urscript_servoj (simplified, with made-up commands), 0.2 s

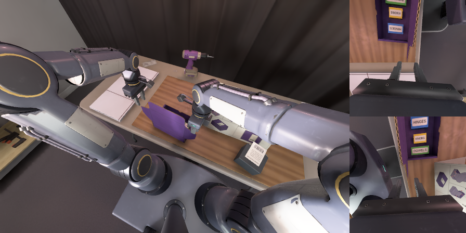R joints -68 29 -24 108 -2 61 144, 301 38 264, -2 0 -100, 99 -13 -2, 35. L joints 5 1 -10 112 -22 64 77, 340 349 265, -2 0 -100, -99 12 2, 33. Torso joints 502. Base. Camera 35 28 761, 49 20 -85, 39 -92 0
right: servoj([-1.1844, 0.4982, -0.4114, 1.8820, -0.0423, 1.0614, 2.5199])
right: rq_move(173)
left: servoj([0.0919, 0.0175, -0.1794, 1.9559, -0.3782, 1.1181, 1.3430])
left: rq_move(178)
set_torso([0.502])
set_base([0.000, 0.000, 0.0000])

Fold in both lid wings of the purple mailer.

right: servoj([-1.1865, 0.5198, -0.4117, 1.9083, -0.0462, 1.0130, 2.5272])
right: rq_move(180)
left: servoj([0.1023, 0.0324, -0.1879, 1.9870, -0.3851, 1.0618, 1.3439])
left: rq_move(185)
set_base([0.000, 0.000, 0.0001])
